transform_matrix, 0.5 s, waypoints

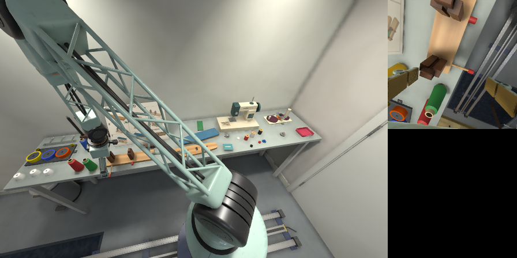R 771 134 75, 24 16 -96, -86 50 -13, 175. Base. Camera 30 145 850, 44 -56 -70, -79 -61 0
matrix: -0.457 -0.857 0.239 0.771 -0.851 0.499 0.163 0.134 -0.259 -0.129 -0.957 0.075; gripper: 0.175
base: 0.000 0.000 0.000

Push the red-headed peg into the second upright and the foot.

matrix: -0.594 -0.756 0.274 0.783 -0.688 0.655 0.313 0.118 -0.416 -0.003 -0.909 0.044
